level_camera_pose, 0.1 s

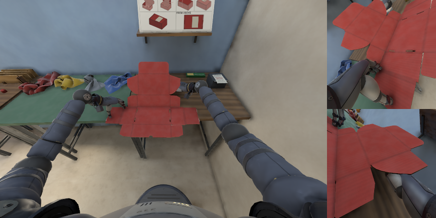R 91 534 619, -21 94 27, -71 -33 62, 28, tips 55 104 75, 26 141 100, 4 153 102, -17 145 97, -40 123 85. L -302 539 458, 0 100 3, -66 2 -75, 87, tips 15 5 124, 21 -98 125, 5 -96 126, -12 -98 122, -27 -96 107. Base. Head 1 49. Camera 1426, 0 75 66, 100 0 0
R523634405479594527429467562028t500500500i500500500m500500500r500500500l500500500 L425635365500600503434502425087t500500500i500500500m500500500r500500500l500500500 B500500500 E500500

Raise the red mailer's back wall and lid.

R522634404479594526427468560028i500502497 L425641364501600501433501426087t502494501m499489500l499498498 E499500
